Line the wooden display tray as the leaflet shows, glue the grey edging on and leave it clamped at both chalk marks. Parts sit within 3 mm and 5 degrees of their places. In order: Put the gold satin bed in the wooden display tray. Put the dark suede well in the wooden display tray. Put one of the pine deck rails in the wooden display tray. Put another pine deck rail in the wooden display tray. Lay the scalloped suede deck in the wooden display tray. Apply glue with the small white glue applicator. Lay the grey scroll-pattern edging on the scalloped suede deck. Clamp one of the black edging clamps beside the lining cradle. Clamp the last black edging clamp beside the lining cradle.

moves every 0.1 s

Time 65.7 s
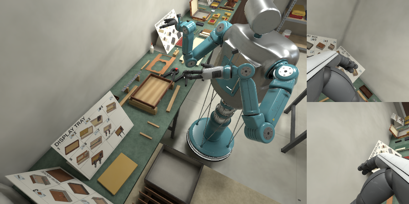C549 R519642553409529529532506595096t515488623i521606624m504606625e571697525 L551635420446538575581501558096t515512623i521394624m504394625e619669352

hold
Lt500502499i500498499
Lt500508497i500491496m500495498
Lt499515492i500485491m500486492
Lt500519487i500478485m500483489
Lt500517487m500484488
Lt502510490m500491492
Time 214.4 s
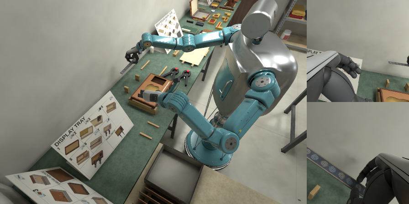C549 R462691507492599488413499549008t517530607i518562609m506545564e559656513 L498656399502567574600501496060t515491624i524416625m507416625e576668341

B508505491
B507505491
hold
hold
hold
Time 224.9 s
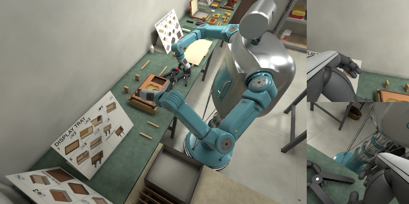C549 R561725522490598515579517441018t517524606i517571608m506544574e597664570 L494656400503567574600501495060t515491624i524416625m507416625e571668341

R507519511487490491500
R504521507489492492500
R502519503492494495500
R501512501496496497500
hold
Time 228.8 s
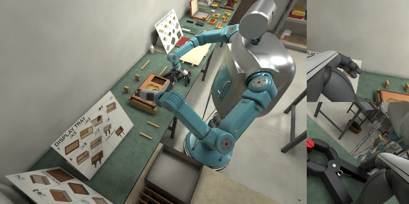C549 R562748525500600500587500451087t515498625i524599626m507603625e596674564 L494656400503567574600501495060t515491624i524416625m507416625e571668341

Rm499476499
hold
Ri499479502m500476499
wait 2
R500497500e498495502 L502503501502498496500
R500492499 L506508501504496492500
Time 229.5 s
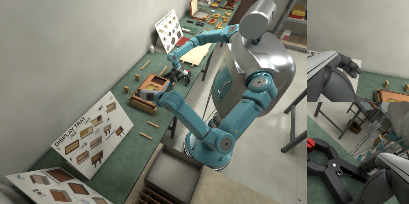C549 R563748525500600500587500451085t515500625i524598626m507602625e596673564 L495656401504566575600499496060t515491624i524416625m507416625e571668341

R500486499 L515517503505495489500
R500482500 L523526505506493487500
R500474500500499501500 L528532506507492485500
R501468497498497503500 L530535507507493484500
R502467488496493506500 L529534507507493485500
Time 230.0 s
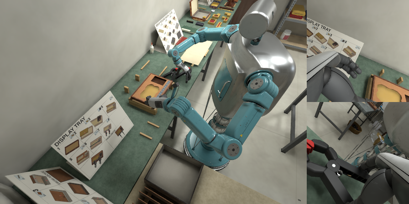C549 R562736524498600499588501452085t515500625i524598626m507602625e597668568 L507670404509555583596475507060t515491624i524416625m507416625e582675337

R503470478494489509500 L528533507507493485500
R503476467493487512500 L525531506507493484500
R504483459493487512500 L524529505507493484500
R504489456493488512500 L523528504507492484500
R504492456493488513500 L522527504506492485500
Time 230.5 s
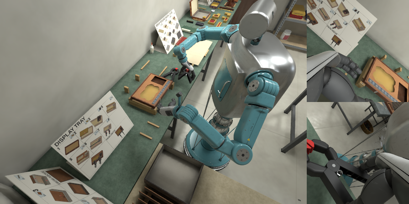C549 R564724506479597485595516472085t515500625i524598626m507602625e597668568 L520685407510541591584447514060t515491624i524416625m507416625e595682334

R504493459493488514500 L521527504506493485500
R504494462494489514500 L521526504507493485500
R503496466495489515500 L521526504507492484500
R502497469496490515500 L522526504506492484500
R502498472496490516500 L522526504506493485500
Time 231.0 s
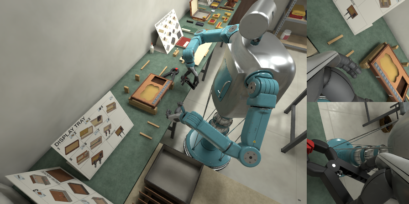C549 R565721485459586469591539488085t515500625i524598626m507602625e593673562 L532699410506526596563424517060t515491624i524416625m507416625e607687333

R502498474496490516500 L521527504507493485500
R501499475496491516500 L522527504507492484500
R500500475496491516500 L523528504506492484500
R500501476496490516500 L524529504506493485500
R499502477497490516500 L525531504507493485500
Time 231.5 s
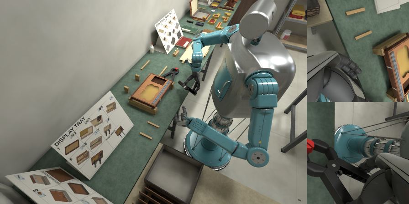C549 R565721471443568454577564500085t515500625i524598626m507602625e592678558 L543713412498513599537408513060t515491624i524416625m507416625e619691335

R499503478497491517500 L527532504507492485500
R498504479497491517500 L527533505506492485500
R497504480497490516500 L525530509506492485500
R496505480497490516500 L521526514506493485500
R495506479497490516500 L513518516505494487500
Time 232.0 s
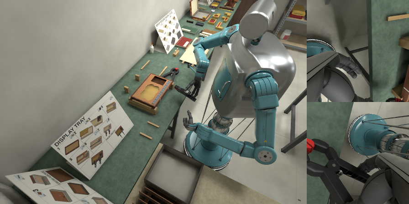C549 R563722459435546439553585507085t515500625i524598626m507602625e593684553 L556729417485503599509400504060t515491624i524416625m507416625e632695340

R494507478497490516500 L506510516504496491500
R491509477496490516500 L502504510502498495500
R490510476495490515500
R488512476495489515500 L500500500500500500500
R486512477495489515500
